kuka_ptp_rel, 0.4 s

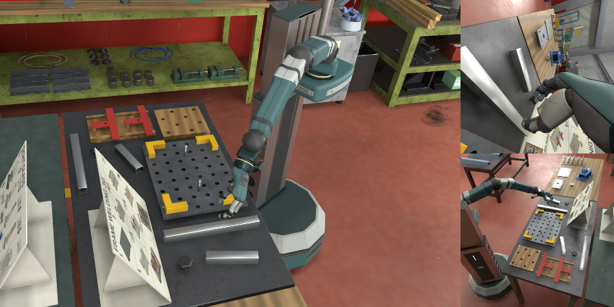R joints 77 68 54 7 -50, 228 -786 110, -37 -45 -81, 77 -63 1, 50, tips 15 14 124, 24 80 125, 7 80 125. Torso joints 696. Base. Camera 889 -1679 1196, -47 64 -61, 75 65 10

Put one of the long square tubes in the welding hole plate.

PTP_REL {A1 0.36, A2 3.42, A3 -3.13, A4 -0.26, A5 -0.25}
SET_base({forward 0.1, left 0.0, turn_left -0.11})
